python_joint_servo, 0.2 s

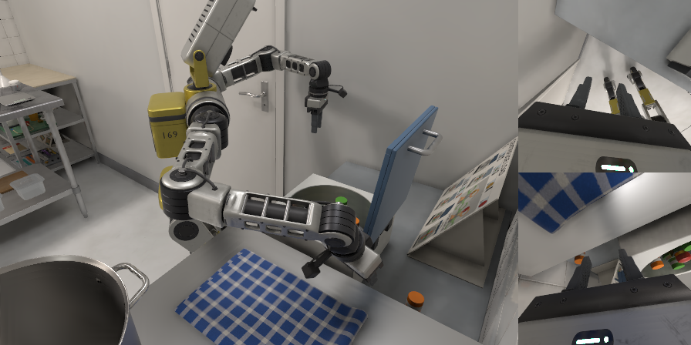R joints 87 108 -91 83 -64 69 -54, 323 -601 158, 44 23 -87, -41 91 3, 50. L joints 104 19 -94 89 103 -90 33, 450 40 216, 0 0 -100, -59 -81 0, 46. Torso joints 399. Base. Camera 21 -1068 714, 16 85 -51, 98 -20 -3
right.servo_j([1.524, 1.882, -1.589, 1.456, -1.117, 1.205, -0.938])
right.gripper.move(0.050)
left.servo_j([1.807, 0.340, -1.649, 1.554, 1.796, -1.573, 0.578])
left.gripper.move(0.046)
torso.move(0.399)
base.move(0.000, 0.000, 0.000)

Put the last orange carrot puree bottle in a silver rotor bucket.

right.servo_j([1.486, 1.659, -1.583, 1.194, -1.145, 1.203, -0.932])
